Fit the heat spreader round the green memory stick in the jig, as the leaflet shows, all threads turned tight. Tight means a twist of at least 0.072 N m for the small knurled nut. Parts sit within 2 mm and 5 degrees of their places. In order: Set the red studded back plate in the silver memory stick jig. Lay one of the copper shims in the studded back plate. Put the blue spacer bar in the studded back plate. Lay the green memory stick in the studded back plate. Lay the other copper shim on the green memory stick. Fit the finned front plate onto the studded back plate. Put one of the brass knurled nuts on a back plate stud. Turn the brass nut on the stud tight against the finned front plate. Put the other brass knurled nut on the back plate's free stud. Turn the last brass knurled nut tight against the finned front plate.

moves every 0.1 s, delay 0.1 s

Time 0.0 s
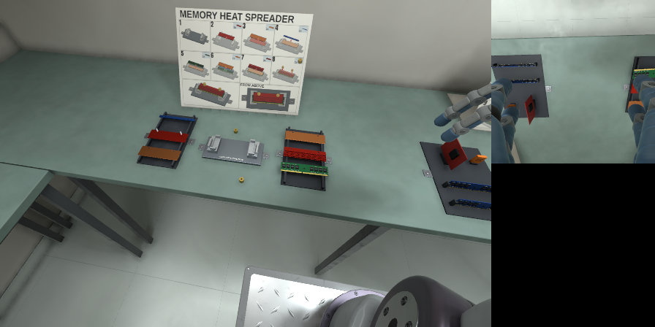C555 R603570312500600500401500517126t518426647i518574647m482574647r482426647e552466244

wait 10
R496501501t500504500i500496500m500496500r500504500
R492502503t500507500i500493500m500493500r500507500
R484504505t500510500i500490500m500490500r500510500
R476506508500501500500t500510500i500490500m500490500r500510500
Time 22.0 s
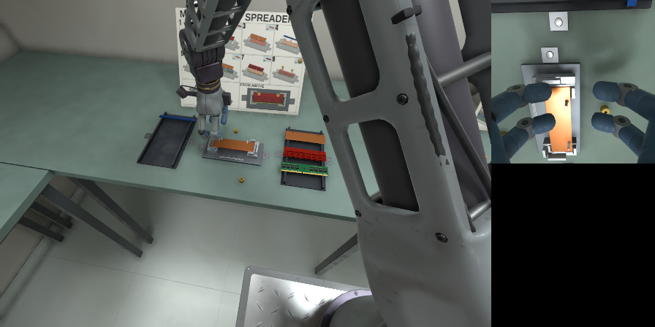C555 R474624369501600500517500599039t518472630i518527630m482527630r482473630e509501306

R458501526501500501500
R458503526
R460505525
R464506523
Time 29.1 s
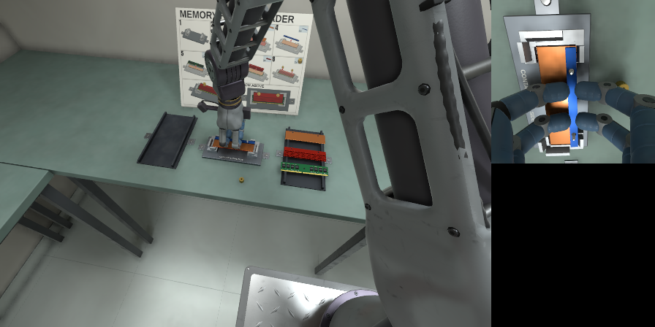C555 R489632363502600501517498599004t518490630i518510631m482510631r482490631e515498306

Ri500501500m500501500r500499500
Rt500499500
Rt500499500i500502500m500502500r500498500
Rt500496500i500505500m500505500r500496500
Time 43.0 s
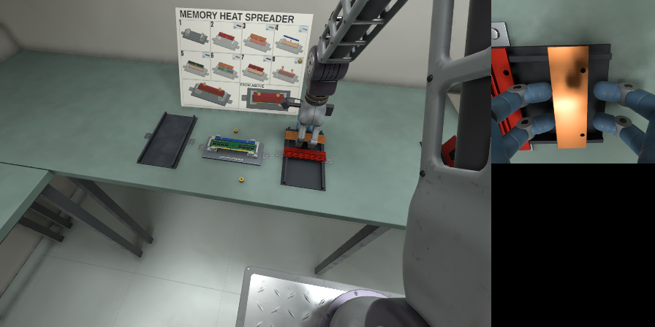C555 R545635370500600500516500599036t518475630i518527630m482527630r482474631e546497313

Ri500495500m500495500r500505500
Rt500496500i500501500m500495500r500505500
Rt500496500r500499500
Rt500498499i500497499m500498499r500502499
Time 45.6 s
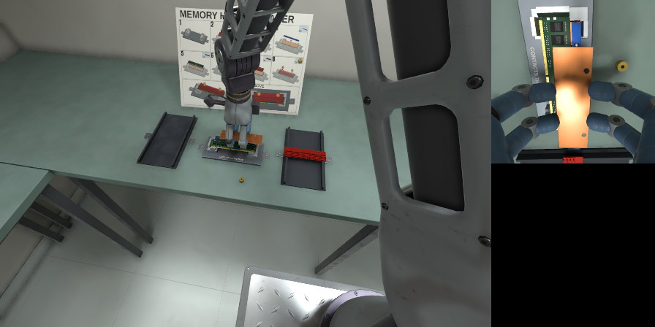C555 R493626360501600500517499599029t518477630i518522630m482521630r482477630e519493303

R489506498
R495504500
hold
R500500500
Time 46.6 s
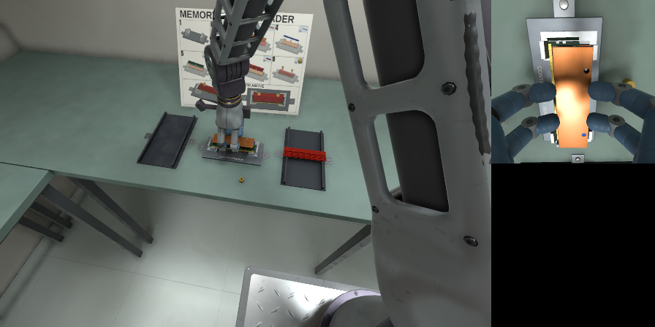C555 R489628360500600500515500599029t518477630i518522630m482521630r482477630e516495304

R500505499
R500506500
R500504500
R500503500
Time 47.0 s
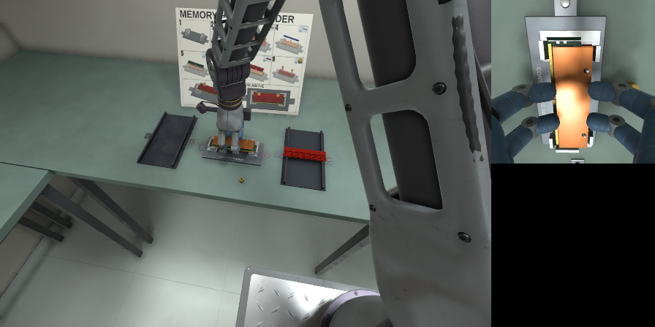C555 R489630360499600499514501599029t518477630i518522630m482521630r482477630e515496305

hold
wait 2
Rt500501499i500498499m500498499r500503499
Rt500501500i500499500m500499500r500501500
Rt500499500i500501500m500501500r500499500
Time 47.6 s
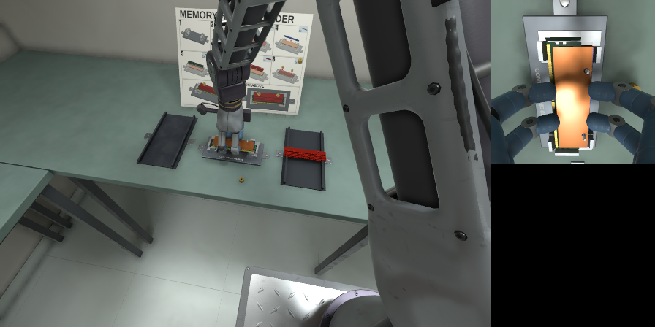C555 R489631360499600499514501599029t518477630i518522630m482521630r482477630e515496305

hold
Rt500498500i500502500m500502500r500498500
Rt500498500i500502500m500502500r500498500
Rt500495500i500505500m500505500r500495500
Rt500496500m500505500
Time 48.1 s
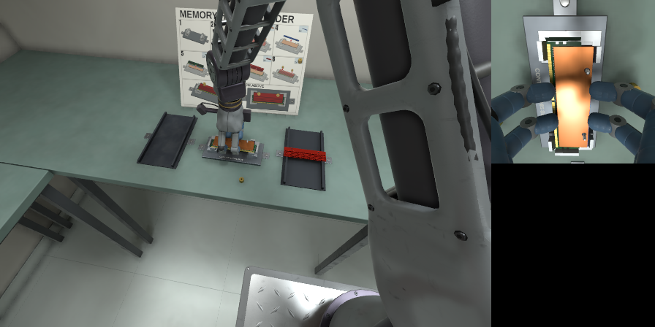C555 R489631360499600499514501599033t518475630i518524630m482523630r482476630e515496305

hold
hold
Rm500501500
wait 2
R500499500
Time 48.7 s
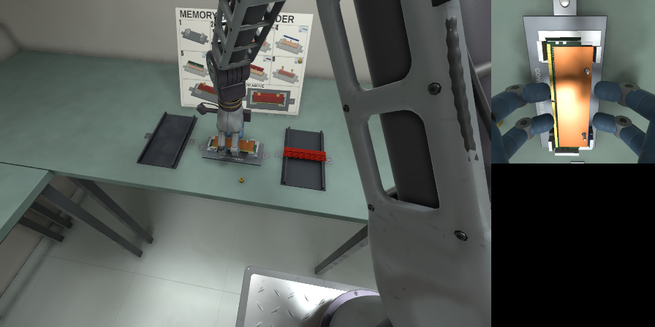C555 R489631360499600500514501599041t518471630i518528630m482528630r482472630e515496305

R500497500
R500494500
R504490499
R512485498
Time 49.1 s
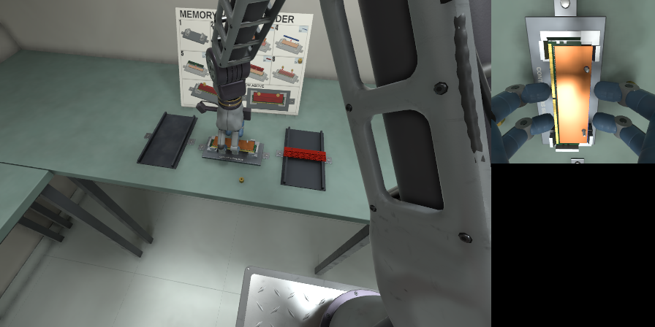C555 R489629359499600500514501599041t518471630i518528630m482528630r482472630e516495304

R523484497499500500500
R535487495498500500500
R545491494498501500500
R550495493498501500500
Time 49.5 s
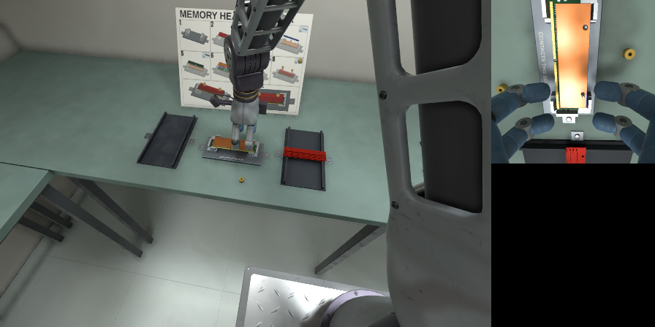C555 R501623358499600498514502599041t518471630i518528630m482528630r482472630e522490301

R552499492497501500500
R553501492497501500500
R551503492498501500500
R548506492498500500500
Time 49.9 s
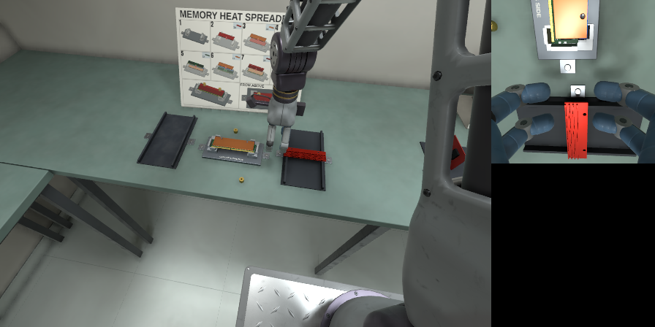C555 R524623354498600494516506599041t518471630i518528630m482528630r482472630e534487300

R541509494498500499500
R532510496498501499500
R521510497
R512509498
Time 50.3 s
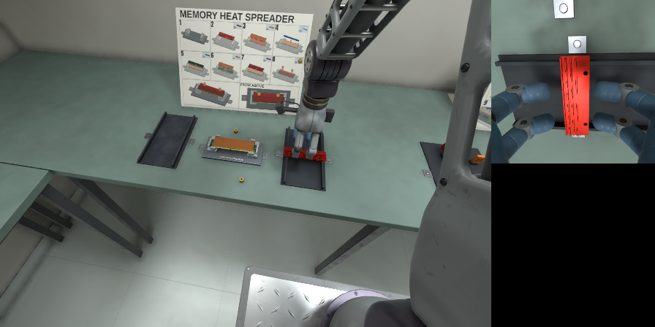C555 R540627352498600492517509598041t518471630i518528630m482528630r482472630e543487302

R505506499
hold
R500501500
hold
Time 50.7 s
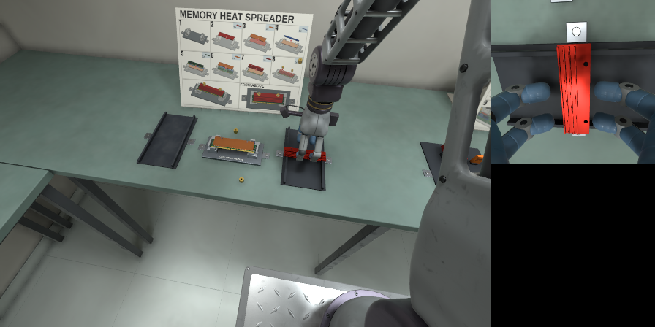C555 R542629351499600492517509598041t518471630i518528630m482528630r482472630e545488304

hold
R499504500500499500500
R499508500
R500510500500499500500
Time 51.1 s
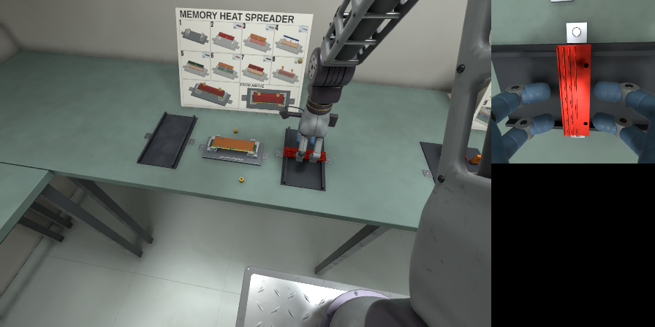C555 R542631351499600492516509598041t518471630i518528630m482528630r482472630e545489305

R500510500
R500508501
R500505501
hold
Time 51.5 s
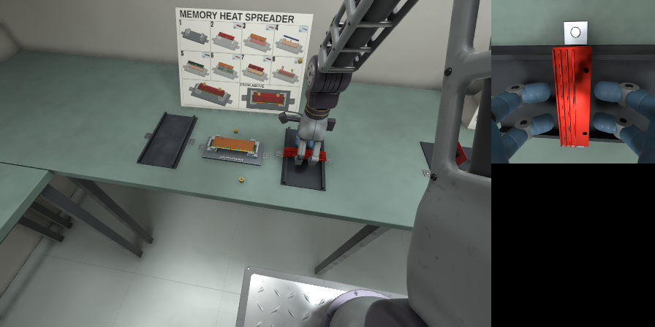C555 R542634352499600492515509598041t518471630i518528630m482528630r482472630e545491307

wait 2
Rt500504500i500497500m500497500r500503500
Rt500506500i500495500m500495500r500505500
hold
Ri500495500m500495500r500505500
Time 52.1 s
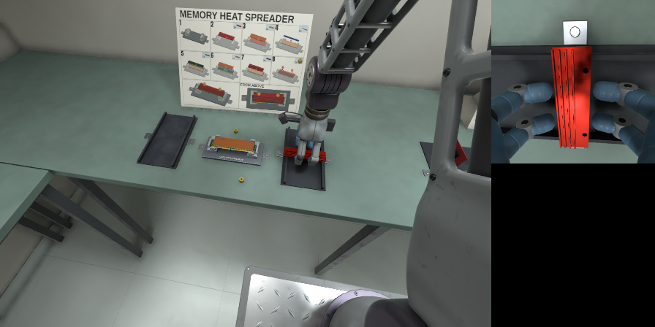C555 R542634352499600492515508598034t518475630i518525630m482525630r482475630e545491307

Ri500495500m500495500r500505500
Rt500497500i500500501m500495500r500505500
Rt500499500i500498499m500498499r500503499
Rt500501499i500495497m500495497r500505497
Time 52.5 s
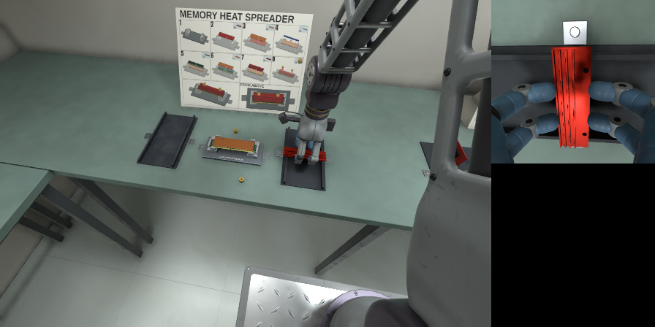C555 R542634352499600492515508598030t518476630i518523631m482522631r482477631e545491307

R500499499
R500495499m500495498r500505498
R496490501i500496499
R489485502
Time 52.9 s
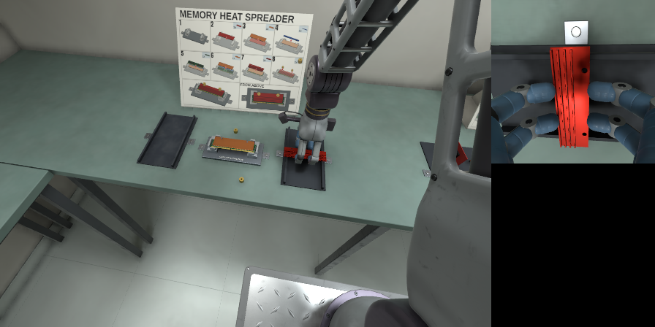C555 R542632351499600491515509598030t518476630i518522630m482522630r482477630e544490306

R478483504
R466484505m500496498
R456488507
R451491507
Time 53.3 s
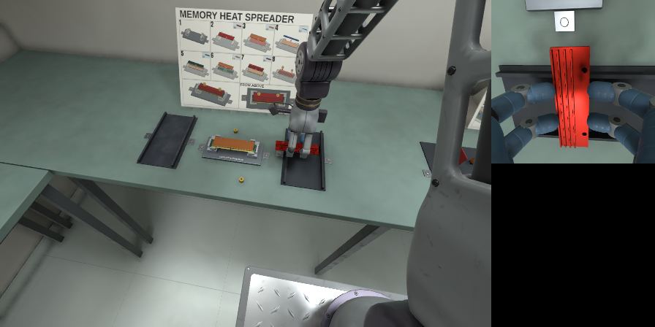C555 R533626353499600492515509598030t518476630i518522630m482522630r482477630e540488303

R449495508
R447497508
R449500508
R452502507
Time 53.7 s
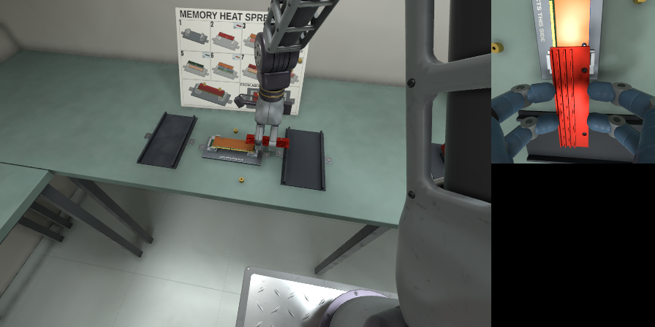C555 R508624357499600492515508598030t518476630i518522630m482522630r482477630e526491303

R459504506500501501500
R467505504
R478506503
R487506502
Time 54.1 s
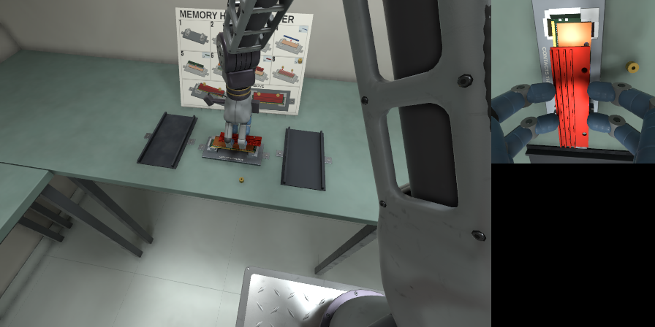C555 R491625359499600491516509598030t518476630i518522630m482522630r482477630e518495305

R494505501
hold
hold
hold
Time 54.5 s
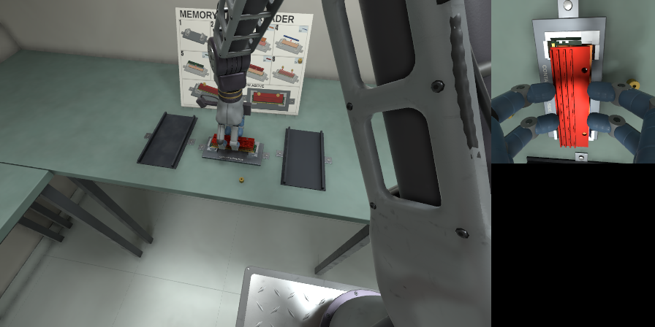C555 R489627359498600491516509598030t518476630i518522630m482522630r482477630e517496306

R501501501
R501502502499501500500
R500504502
R500505501
